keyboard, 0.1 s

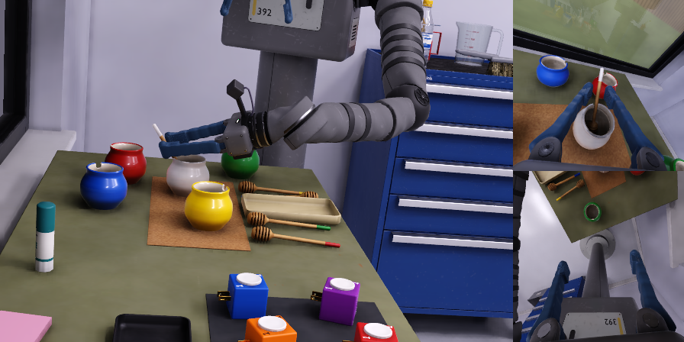R 13 119 1649, 0 100 1, -99 0 11, 124. L -123 356 1372, -93 31 21, 14 -22 96, 24. Camera 452, 3 27 96, 99 -11 0

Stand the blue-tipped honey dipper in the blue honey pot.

L> d4 r4 s1
